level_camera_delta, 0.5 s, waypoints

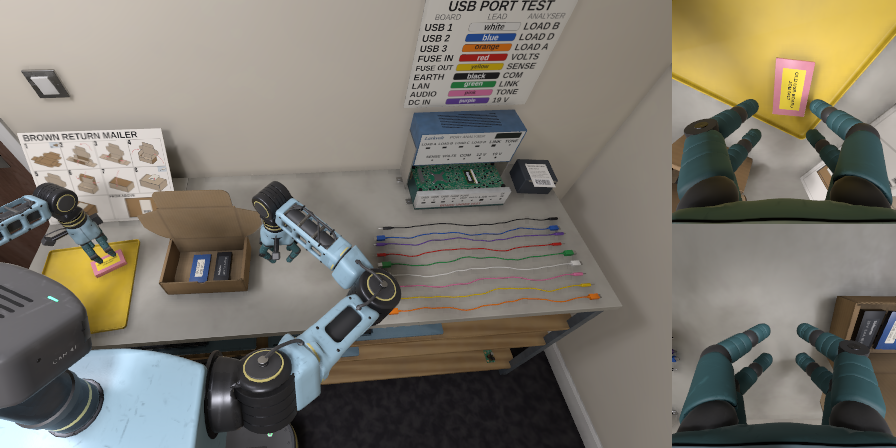R -126 840 523, 0 100 0, -100 0 -8, 26, tips 19 -21 131, 19 21 131, -19 21 131, -19 -21 131. L -657 903 568, 1 100 -1, -65 1 76, 51, tips 19 34 131, 19 -34 131, -19 -34 131, -19 34 131. Base. Camera 1849, 2 80 60, 100 -3 0

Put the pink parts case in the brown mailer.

R500500500500500500499t500500500i500500501m500500501r500500500 L490503503500512501499i500500500m500500500r500500500 B500500500
